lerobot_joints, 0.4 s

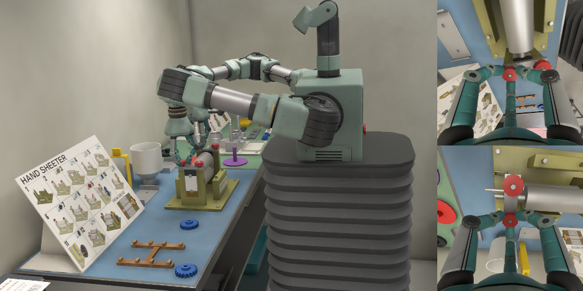R joints 102 46 -99 101 -116 106 136, 504 -255 169, 0 0 -100, 44 90 0, 22, tips 0 -19 146, 16 9 146, -16 10 146. L joints 107 2 -107 81 -98 92 -114, 503 -55 170, 0 0 -100, -94 -33 0, 22, tips 0 19 145, 17 -10 145, -17 -8 145. Torso joints 387. Base. Camera -51 1418 669, 27 -92 -28, -96 -26 -7
{"right_j1.pos": 102.1, "right_j2.pos": 46.2, "right_j3.pos": -99.4, "right_j4.pos": 100.6, "right_j5.pos": -115.7, "right_j6.pos": 106.4, "right_j7.pos": 135.7, "right_grip.pos": 15, "right_thumb_x.pos": 0.0, "right_thumb_y.pos": -18.8, "right_thumb_z.pos": 146.1, "right_index_x.pos": 16.2, "right_index_y.pos": 9.2, "right_index_z.pos": 146.2, "right_middle_x.pos": -16.2, "right_middle_y.pos": 9.7, "right_middle_z.pos": 145.7, "left_j1.pos": 106.9, "left_j2.pos": 2.2, "left_j3.pos": -107.0, "left_j4.pos": 80.8, "left_j5.pos": -98.1, "left_j6.pos": 92.0, "left_j7.pos": -114.3, "left_grip.pos": 15, "left_thumb_x.pos": 0.0, "left_thumb_y.pos": 18.9, "left_thumb_z.pos": 145.4, "left_index_x.pos": 16.6, "left_index_y.pos": -10.0, "left_index_z.pos": 145.3, "left_middle_x.pos": -16.6, "left_middle_y.pos": -7.8, "left_middle_z.pos": 145.1, "t1.pos": 387.4, "forward.pos": 0.0, "left.pos": 0.0, "turn_left.pos": 0.0}

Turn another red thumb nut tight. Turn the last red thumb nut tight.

{"right_j1.pos": 98.7, "right_j2.pos": 46.8, "right_j3.pos": -94.2, "right_j4.pos": 100.6, "right_j5.pos": -119.5, "right_j6.pos": 110.5, "right_j7.pos": 173.1, "right_grip.pos": 5, "right_thumb_x.pos": 0.0, "right_thumb_y.pos": -6.8, "right_thumb_z.pos": 140.8, "right_index_x.pos": -0.6, "right_index_y.pos": 0.2, "right_index_z.pos": 137.2, "right_middle_x.pos": -3.0, "right_middle_y.pos": 1.3, "right_middle_z.pos": 138.5, "left_j1.pos": 107.7, "left_j2.pos": 1.9, "left_j3.pos": -108.3, "left_j4.pos": 80.5, "left_j5.pos": -96.2, "left_j6.pos": 90.9, "left_j7.pos": -153.8, "left_grip.pos": 5, "left_thumb_x.pos": 0.0, "left_thumb_y.pos": 8.5, "left_thumb_z.pos": 140.7, "left_index_x.pos": 4.6, "left_index_y.pos": -1.1, "left_index_z.pos": 138.3, "left_middle_x.pos": -1.8, "left_middle_y.pos": -2.4, "left_middle_z.pos": 137.8, "t1.pos": 387.5, "forward.pos": 0.0, "left.pos": 0.1, "turn_left.pos": 0.0}
